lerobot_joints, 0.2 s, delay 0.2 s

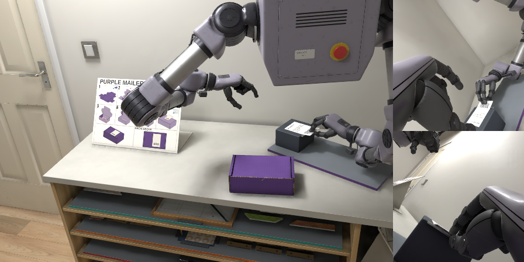R joints -36 1 90 -58 60 44, 262 -90 95, 56 62 -55, 37 41 83, 0, tips 15 39 123, 21 52 125, 5 53 125, -12 42 57, -28 39 52. L joints -34 51 122 -63 58 88, 230 166 259, 5 -57 -82, -8 81 -58, 38, tips 15 -10 124, 24 -82 126, 5 -44 74, -11 -40 66, -27 -38 60. Torso joints 634. Base. Camera -1067 254 829, 88 7 -47, 4 -100 -9
{"right_j1.pos": -35.9, "right_j2.pos": 1.2, "right_j3.pos": 89.6, "right_j4.pos": -57.9, "right_j5.pos": 59.7, "right_j6.pos": 43.8, "right_grip.pos": 0, "right_thumb_x.pos": 15.1, "right_thumb_y.pos": 39.3, "right_thumb_z.pos": 123.2, "right_index_x.pos": 20.9, "right_index_y.pos": 52.4, "right_index_z.pos": 125.1, "right_middle_x.pos": 5.0, "right_middle_y.pos": 53.1, "right_middle_z.pos": 124.8, "right_ring_x.pos": -11.7, "right_ring_y.pos": 41.9, "right_ring_z.pos": 56.8, "right_little_x.pos": -27.6, "right_little_y.pos": 39.5, "right_little_z.pos": 51.6, "left_j1.pos": -34.2, "left_j2.pos": 51.5, "left_j3.pos": 122.3, "left_j4.pos": -62.6, "left_j5.pos": 57.7, "left_j6.pos": 87.5, "left_grip.pos": 40, "left_thumb_x.pos": 14.7, "left_thumb_y.pos": -10.1, "left_thumb_z.pos": 124.3, "left_index_x.pos": 23.7, "left_index_y.pos": -82.5, "left_index_z.pos": 125.6, "left_middle_x.pos": 5.0, "left_middle_y.pos": -43.6, "left_middle_z.pos": 74.0, "left_ring_x.pos": -11.3, "left_ring_y.pos": -40.1, "left_ring_z.pos": 66.2, "left_little_x.pos": -27.1, "left_little_y.pos": -37.9, "left_little_z.pos": 59.8, "t1.pos": 634.4, "forward.pos": 0.0, "left.pos": 0.0, "turn_left.pos": 0.0}

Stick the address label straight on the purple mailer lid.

{"right_j1.pos": -37.8, "right_j2.pos": 1.2, "right_j3.pos": 95.0, "right_j4.pos": -60.0, "right_j5.pos": 57.5, "right_j6.pos": 47.6, "right_grip.pos": 0, "right_thumb_x.pos": 17.2, "right_thumb_y.pos": 51.4, "right_thumb_z.pos": 118.6, "right_index_x.pos": 19.9, "right_index_y.pos": 43.7, "right_index_z.pos": 121.6, "right_middle_x.pos": 5.0, "right_middle_y.pos": 44.8, "right_middle_z.pos": 121.0, "right_ring_x.pos": -11.7, "right_ring_y.pos": 42.9, "right_ring_z.pos": 55.8, "right_little_x.pos": -27.4, "right_little_y.pos": 39.7, "right_little_z.pos": 51.4, "left_j1.pos": -34.3, "left_j2.pos": 51.5, "left_j3.pos": 122.3, "left_j4.pos": -62.6, "left_j5.pos": 57.6, "left_j6.pos": 87.5, "left_grip.pos": 40, "left_thumb_x.pos": 15.2, "left_thumb_y.pos": -9.6, "left_thumb_z.pos": 124.6, "left_index_x.pos": 23.6, "left_index_y.pos": -82.5, "left_index_z.pos": 125.6, "left_middle_x.pos": 5.0, "left_middle_y.pos": -43.6, "left_middle_z.pos": 74.1, "left_ring_x.pos": -11.4, "left_ring_y.pos": -40.4, "left_ring_z.pos": 66.2, "left_little_x.pos": -27.1, "left_little_y.pos": -37.9, "left_little_z.pos": 59.8, "t1.pos": 634.4, "forward.pos": -0.1, "left.pos": 0.0, "turn_left.pos": 0.0}
